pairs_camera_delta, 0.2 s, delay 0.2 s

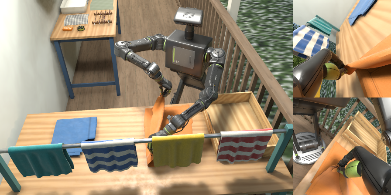R 114 -29 1757, -14 75 65, 99 5 15, 0, tips 16 39 125, 22 52 126, 8 51 125, -12 47 122, -28 49 109. L 37 298 1486, -14 92 36, 98 7 21, 0, tips 19 -43 124, 18 -57 125, 7 -49 126, -12 -47 121, -27 -49 109. Base. Camera 2119, -3 -75 -66

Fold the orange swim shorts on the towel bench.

R: position x=+20 y=+5 z=+9 rotation rx=+0.0 ry=-1.3 rz=+0.8 thumb thumb_x=+4 thumb_y=+41 thumb_z=-23 index index_x=-3 index_y=-24 index_z=-12 middle middle_x=-3 middle_y=-11 middle_z=-6 ring ring_x=+0 ring_y=+0 ring_z=+0 little little_x=+0 little_y=+0 little_z=+0 | L: position x=+20 y=+0 z=+4 rotation rx=-0.2 ry=-0.6 rz=+1.1 thumb thumb_x=+2 thumb_y=-37 thumb_z=-22 index index_x=+2 index_y=+21 index_z=-9 middle middle_x=-2 middle_y=+12 middle_z=-7 ring ring_x=+0 ring_y=+0 ring_z=+1 little little_x=+0 little_y=+0 little_z=+0 | base forward=+0 left=+0 turn_left=+0.0
